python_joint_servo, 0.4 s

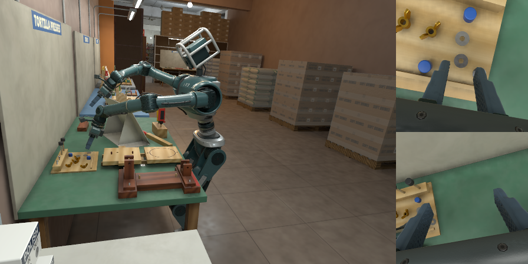R joints 111 22 -111 83 -107 62 71, 642 -94 1068, 65 -2 -76, -4 -100 0, 82. L joints 86 11 -108 55 -101 57 54, 659 85 866, 39 0 -92, 3 -100 1, 33. Torso joints 396. Base. Camera 505 1506 1387, -30 -91 -29, -95 29 8
right.servo_j([1.935, 0.379, -1.933, 1.456, -1.876, 1.088, 1.246])
right.gripper.move(0.082)
left.servo_j([1.504, 0.190, -1.885, 0.964, -1.766, 0.993, 0.938])
left.gripper.move(0.033)
torso.move(0.396)
base.move(0.000, 0.000, 0.000)

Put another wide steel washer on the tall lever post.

left.servo_j([1.422, 0.117, -1.879, 0.783, -1.758, 0.933, 0.849])
